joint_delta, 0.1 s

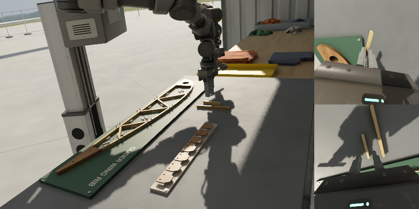R joints 81 -10 -125 66 -56 5 18, 511 12 58, 0 0 -100, -47 -88 0, 32. L joints 81 32 -111 79 -64 -3 8, 555 301 90, 0 0 -100, 77 -63 0, 7. Torso joints 908. Base. Camera 470 -1208 498, -16 92 -36, 98 12 -13

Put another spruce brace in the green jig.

R500500500500500499501500 L500499499502499497503493 B500500500
